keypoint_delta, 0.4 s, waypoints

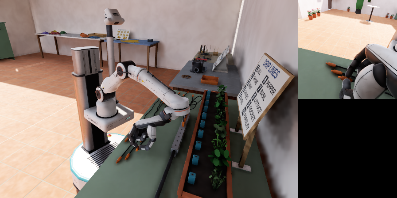R -33 586 669, -25 88 -40, -90 -6 43, 0, tips 25 52 154, 27 79 156, 9 62 93, -14 58 82, -30 58 74. Base. Camera 1420, 1 43 90, 100 -3 0

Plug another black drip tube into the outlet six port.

R500494500500500500500500500t500504498i501497498m500501496r499502497l500501498 B500500500
